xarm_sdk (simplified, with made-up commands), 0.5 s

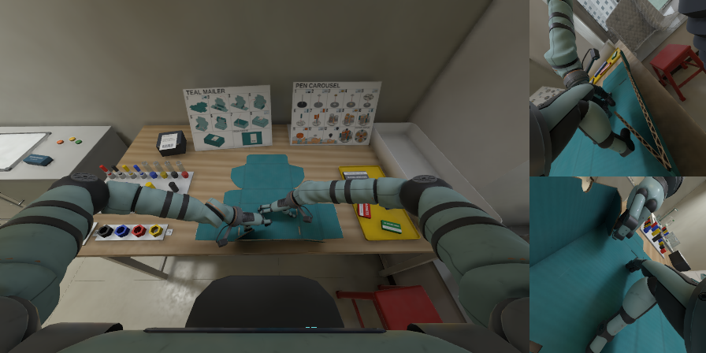R 412 -49 -3, 1 2 -100, 9 100 2, 81, tips 13 -32 89, 17 110 90, 4 111 90. L 345 21 35, 5 -20 -98, -20 96 -20, 30, tips 12 -10 91, 13 -69 91, 5 -37 62. Base. Head 0 49. Camera 87 0 665, 62 0 -78, 0 -100 0
right.set_servo_cartesian([411.9, -49.4, -2.8, 178.7, 0.2, 174.7])
right.set_gripper_position(850)
right.move_thumb(13.1, -31.6, 88.7)
right.move_index(17.4, 109.9, 89.8)
right.move_middle(3.8, 111.2, 90.3)
left.set_servo_cartesian([344.6, 21.1, 35.2, -168.3, 0.5, -168.2])
left.set_gripper_position(314)
left.move_thumb(12.1, -10.2, 90.9)
left.move_index(13.1, -68.6, 91.1)
left.move_middle(5.3, -36.5, 62.4)
base.move(0.0, 0.0, 0.0)
head.move(0.1, 49.3)

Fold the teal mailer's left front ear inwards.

right.set_servo_cartesian([409.9, -51.4, -15.4, 180.0, -0.3, 175.4])
right.move_thumb(10.2, -23.6, 94.7)
right.move_index(17.3, 109.8, 89.9)
right.move_middle(5.2, 91.7, 99.3)
left.set_servo_cartesian([323.6, 11.9, 31.3, -168.4, 0.3, -172.8])
left.set_gripper_position(318)
left.move_thumb(12.6, -10.1, 90.9)
left.move_middle(5.5, -37.1, 62.1)
base.move(0.0, 0.1, 0.0)
